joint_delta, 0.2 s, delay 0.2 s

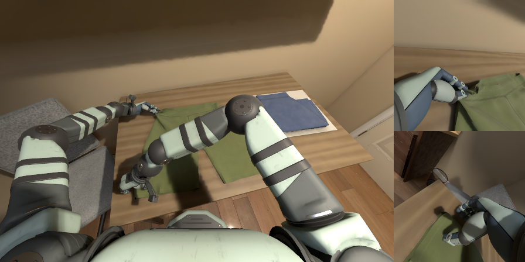R joints 100 -16 69 99 29 5 -73, 261 230 825, 0 0 -100, -14 99 0, 55, tips 12 4 104, 18 74 106, 3 70 106, -11 71 103. L joints 87 40 53 57 -4 -30 0, 660 217 826, -1 -88 -47, -93 -17 33, 0, tips 9 -33 105, 18 -40 105, 3 -43 107, -10 -38 102. Torso joints 680. Base. Head 0 55. Camera 127 3 1403, 57 0 -82, 0 -100 0

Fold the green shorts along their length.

R499473503474503492504502t501500500i500501500m500504499r500504499 Lt508467482i497520490m501513493r500499501 B500500500
